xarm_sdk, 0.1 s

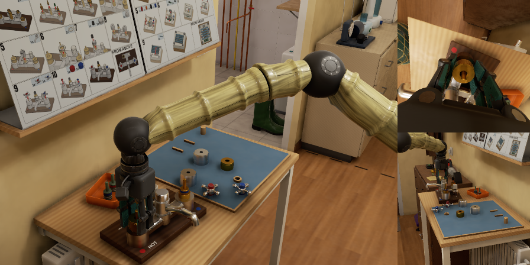R 903 -8 89, 0 0 -100, 94 -33 0, 39. Base. Camera 577 797 781, 19 -87 -46, -97 -23 3
arm.set_servo_cartesian([902.7, -8.3, 89.2, -180.0, -0.2, 70.4])
arm.set_gripper_position(299)
base.move(0.0, 0.0, 0.0)

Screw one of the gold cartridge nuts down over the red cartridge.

arm.set_servo_cartesian([902.9, -8.5, 89.9, -180.5, -0.3, 75.9])
arm.set_gripper_position(377)
base.move(-0.1, 0.0, 0.0)
